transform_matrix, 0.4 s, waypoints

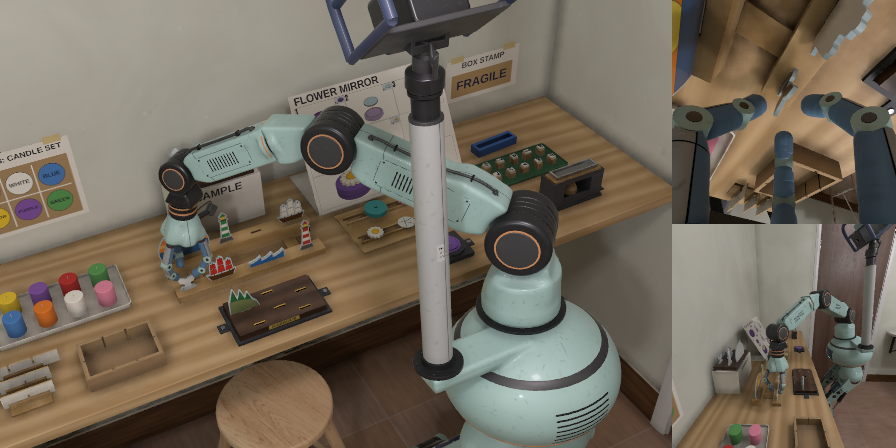R 444 527 77, -1 16 -99, -100 -1 1, 34, tips 0 -25 146, 22 13 146, -21 12 146. Base. Camera -918 740 1250, 72 -31 -62, -42 -90 -4
matrix: 0.012 -1.000 -0.007 0.444 -0.988 -0.013 0.155 0.527 -0.155 0.005 -0.988 0.077; gripper: 0.034; thumb: 0.000 -0.025 0.146; index: 0.022 0.013 0.146; middle: -0.021 0.012 0.146
base: 0.000 0.000 0.000

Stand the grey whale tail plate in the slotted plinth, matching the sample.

matrix: 0.012 -1.000 -0.007 0.442 -0.988 -0.013 0.155 0.527 -0.155 0.005 -0.988 0.053; gripper: 0.021; thumb: 0.000 -0.019 0.146; index: 0.016 0.010 0.146; middle: -0.015 0.009 0.147
